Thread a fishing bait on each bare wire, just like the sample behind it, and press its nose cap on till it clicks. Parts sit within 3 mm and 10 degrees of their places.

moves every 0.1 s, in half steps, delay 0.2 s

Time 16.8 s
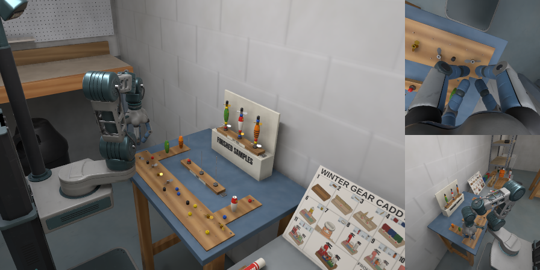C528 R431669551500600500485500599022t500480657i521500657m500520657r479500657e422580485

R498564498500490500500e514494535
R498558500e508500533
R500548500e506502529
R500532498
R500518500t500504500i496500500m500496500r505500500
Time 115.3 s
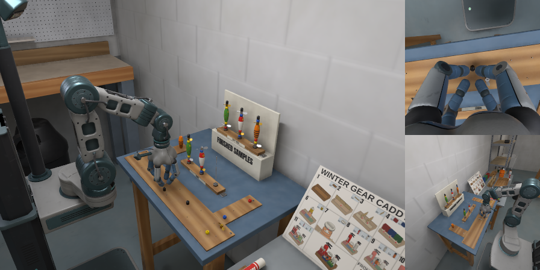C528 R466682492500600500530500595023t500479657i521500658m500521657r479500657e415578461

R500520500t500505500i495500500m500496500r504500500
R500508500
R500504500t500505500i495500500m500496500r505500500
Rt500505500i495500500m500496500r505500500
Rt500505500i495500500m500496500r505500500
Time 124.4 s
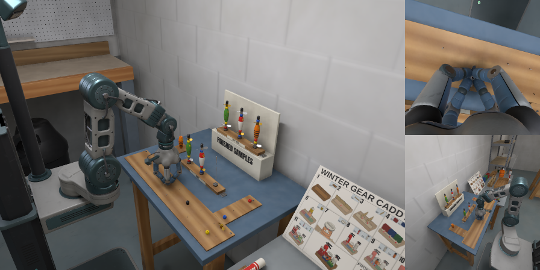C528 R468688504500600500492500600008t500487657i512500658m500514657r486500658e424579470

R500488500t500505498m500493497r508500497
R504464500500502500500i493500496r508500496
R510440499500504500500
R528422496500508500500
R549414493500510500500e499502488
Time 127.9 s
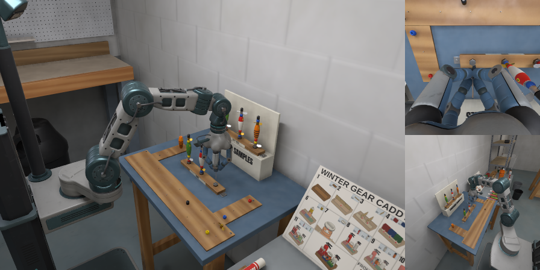C528 R518672498499600500517500599007t500487657i513500658m500514657r487500657e452589476

R500518500m501492496
Rm501492496
Rm501492496
Rm501492496
Rm501492495
Rt500505498i496500498m501494497r505500498
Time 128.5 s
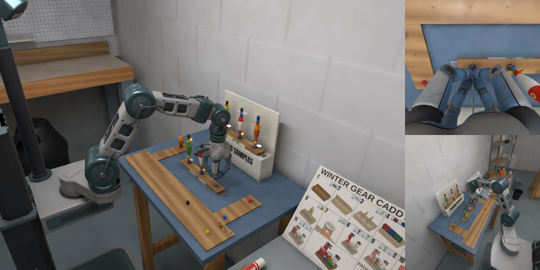C528 R518676498500600500517500599007t500487657i513500658m500514657r487500657e453589477

Rt500502499i499500499m500498499r502500499
R500496500t500499500i501500500m500501500r499500500
R500482500t500497500i503500500m500503500r497500500
R498466500t500495500i505500500m500505500r495500500
R498438500t500492500i508500500m500507500r493500500
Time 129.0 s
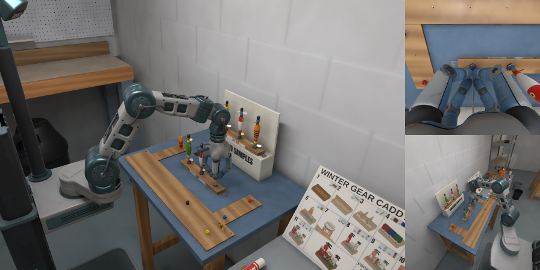C528 R518675498500600500517500599011t500486658i514500658m500515657r486500658e452589476

R500414500t500495500i506500500m500504500r495500500
R500406500i503500500
R498412494
R496434472
R492462443e486496469
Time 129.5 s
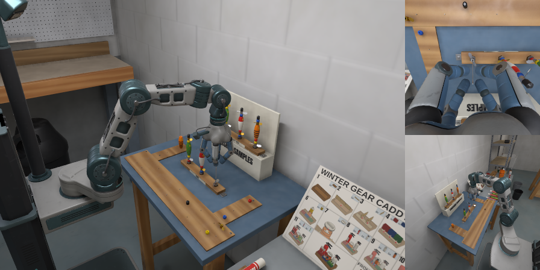C528 R518654497500600500517500599022t500479658i521500658m500521657r479500658e448586476

R488490415500498500500
R485514399
R486528395
R485536397500498500500
R483542397
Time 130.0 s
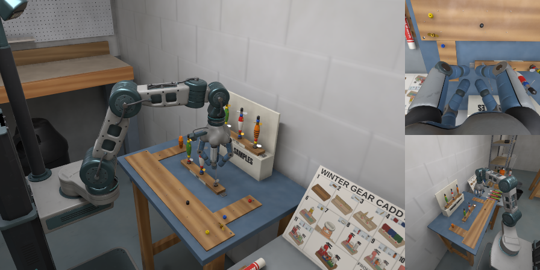C528 R515653472500600500516500599022t500479658i521500658m500521657r479500658e443584465

R483546399500498500500
R485550401
R487552403498498500500
R486552411
R488550423
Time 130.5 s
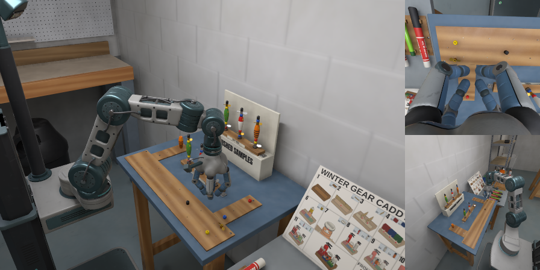C528 R511665448500600500514500599022t500479658i521500658m500521657r479500658e440586454

R492538445
R494522468500500500500
R497510488
hold
R500500500
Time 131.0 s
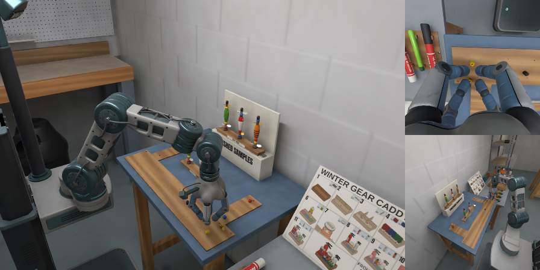C528 R509674435500600501513499599022t500479658i521500658m500521657r479500658e441588448

hold
R500500500
R500510500500496500500
R500524500500492500500
R500534502500484500500
R500540502500478500500
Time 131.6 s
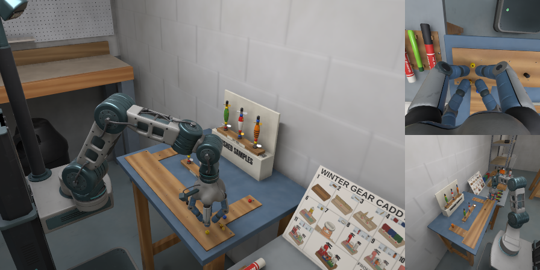C528 R509677435500600500509500600022t500479658i521500658m500521657r479500658e442588448

R500546500500480500500e509516491
R500550500500486500500
R500538500
R500522502t500505500i494500500m500496500r505500500
R500510500
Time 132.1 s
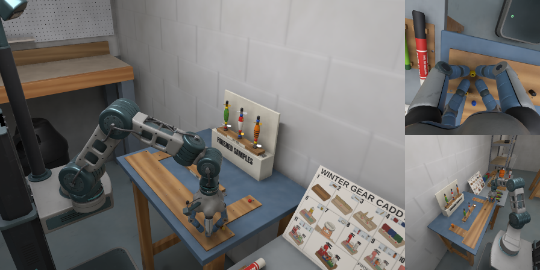C528 R509688435499600500496500600022t500479658i521500658m500521657r479500658e445592446

Rt500505500m500496500r505500500
Rt500505500i494500500m500495500r505500500
Rt500505500i495500500r505500500
R498506500500500500500t500505500i499500500m500495500r503500500
R500506500t500500499m500495500r500500499
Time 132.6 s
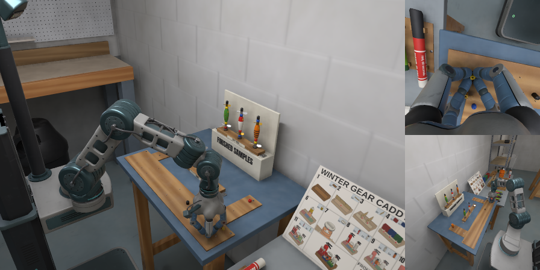C528 R509688435500600500496500600009t500486658i514500658m500515657r485500658e445592446

Rt500503498i494500497m500497498r505500497
Rt500506496i489500495m500493495r510500495
R500506500500500500500t500507497m500494496
Ri491500496
R500504500
R500498500
R500488502
R500464504500502500500
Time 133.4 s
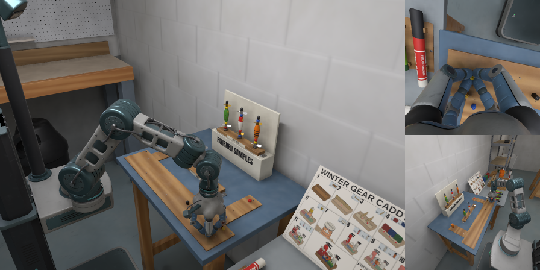C528 R509688435500600500496500600007t500487657i513500658m500513657r486500658e445592446

R501442512
R506424534500506500500
R510416557500508500500
R511420575500508500500
R512430585500508502500
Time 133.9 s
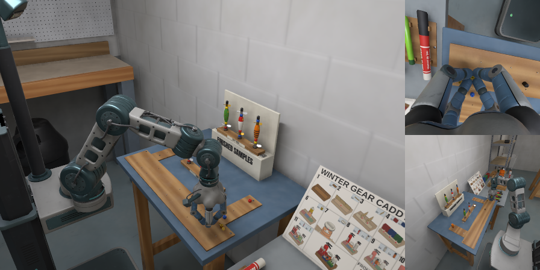C528 R510673442501600500500500600007t500487657i513500658m500513657r486500658e441587451

R513438593500508502500
R517442597500508500500
R515446597500508500500
R515448599502508502500
R515452599502510502500
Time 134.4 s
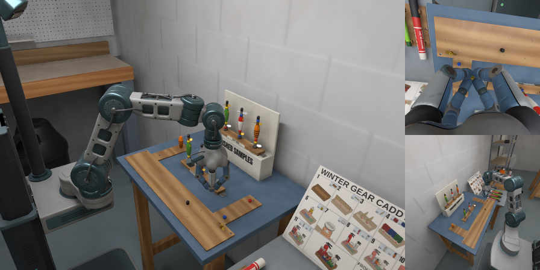C528 R513655467501600500507500600007t500487657i513500658m500513657r486500658e441584462

R515454599500508500500
R515458595500508500500e527508544
R514464587500508500500e529510542
R510478563e522508532
R505490540500502500500e514504523
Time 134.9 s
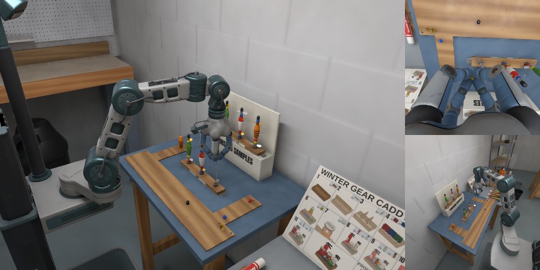C528 R517644490500600500515500599007t500488657i513500658m500513657r486500658e447585475

R503496518e507502513
hold
hold
hold
R500520500
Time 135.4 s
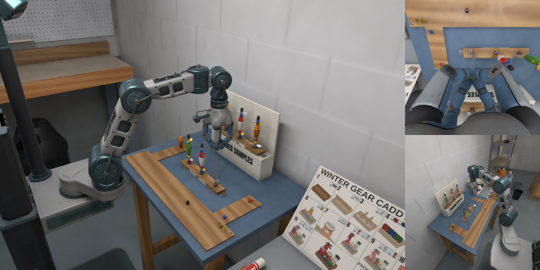C528 R518642498500600500516500599007t500488657i513500658m500513657r486500658e449586478

R498538500
R498538498
R500526500
R500522500
R500522500
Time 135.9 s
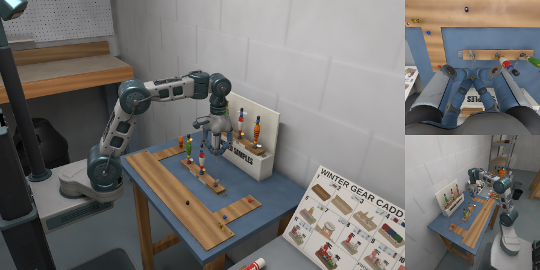C528 R518649498500600500517500599007t500488657i513500658m500513657r486500658e449586477

R500534500e505508492
R500550500
R500570500
R500586500
R500582500
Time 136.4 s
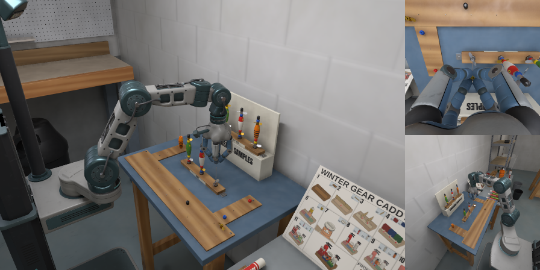C528 R518664498500600500516500599007t500488657i513500658m500513657r486500658e450588475

R500566500
R500540500
R498518500
hold
R500500500
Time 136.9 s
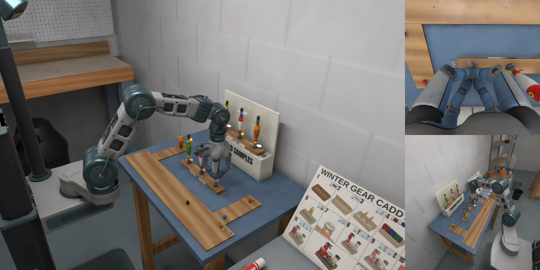C528 R518676498500600500516500599007t500488657i513500658m500513657r486500658e452590476

hold
hold
R500498500t500504498i493499496m500495497r506499497
R500494500t500501499i498500499m500498499r502500499
R500484500t500499500i501500500m500501500r499500500
R500468500t500497500i503500500m500503500r497500500
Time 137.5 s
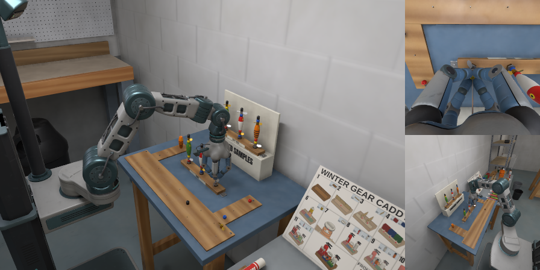C528 R518675498500600500516500599008t500487658i514500658m500514657r486500658e452590476

R500438500t500495500i505500500m500505500r495500500
R500414500t500493499i507500499m500507500r493500499
R500406500t500495500i505500500m500505501r496500500
R504412496
R523438486m500501500
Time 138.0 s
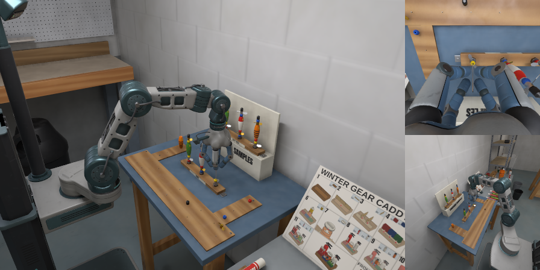C528 R518656498501600500516500599022t500480657i521500658m500520657r479500657e449587476

R544466471
R565502457
R580528446e575548493
R584548442e579560490
R582558442
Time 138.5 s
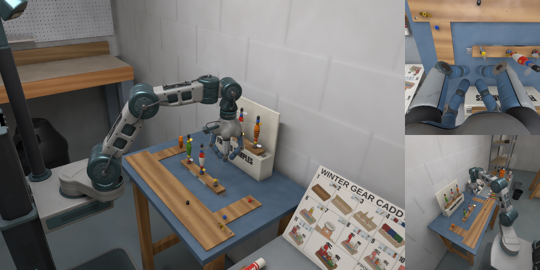C528 R533653487500600500516500599023t500479658i521500658m500521657r479500658e460593476

R576558449
R565552457
R546538469
R527522482
R513508493
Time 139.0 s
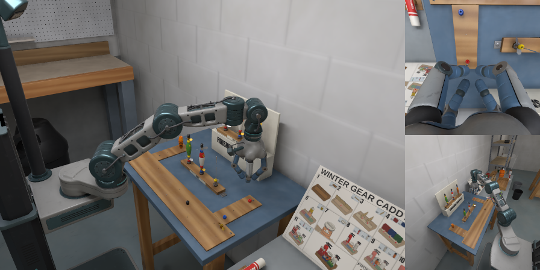C528 R549665476499600500516500599023t500479658i521500658m500521657r479500658e477608474

hold
R502500500
hold
R502502500
R500510500
R500520500
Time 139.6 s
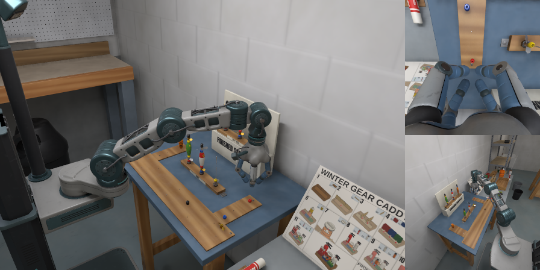C528 R551666476500600500516500599023t500479658i521500658m500521657r479500658e479610474

R500536500
R500552500
R500562500
R500566500
R500558498
